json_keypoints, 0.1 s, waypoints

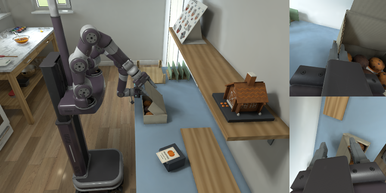R 469 -144 308, 64 -16 -75, -73 -44 -52, 60. L 483 112 119, 100 2 -7, 2 -100 3, 6. Base. Camera 346 -1178 997, 6 81 -58, 100 -8 0
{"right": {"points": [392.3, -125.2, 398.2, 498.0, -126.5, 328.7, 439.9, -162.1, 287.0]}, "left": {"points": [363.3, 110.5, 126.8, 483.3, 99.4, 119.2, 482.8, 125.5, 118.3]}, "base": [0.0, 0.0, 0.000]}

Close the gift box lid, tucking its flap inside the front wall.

{"right": {"points": [402.4, -79.2, 403.8, 504.3, -82.1, 329.0, 441.3, -106.8, 286.7]}, "left": {"points": [363.8, 109.5, 127.1, 483.7, 102.2, 119.0, 483.2, 122.3, 118.4]}, "base": [0.0, 0.4, 0.000]}
